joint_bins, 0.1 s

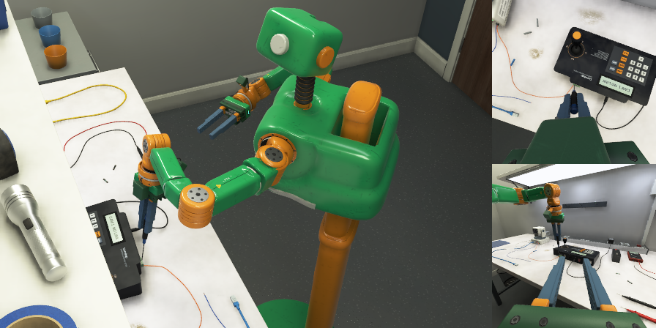R joints 29 78 -64 128 2 22 -122, 316 -39 187, 32 94 -10, 94 -33 -9, 35. L joints 105 70 -99 117 -96 99 -67, 335 303 147, 7 24 -97, 92 -38 -3, 12. Torso joints 780. Camera -226 1249 1353, 23 -70 -68, -94 -35 4

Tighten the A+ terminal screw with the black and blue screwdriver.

128 128 128 128 128 128 128 111 127 128 127 127 127 127 125 0 128
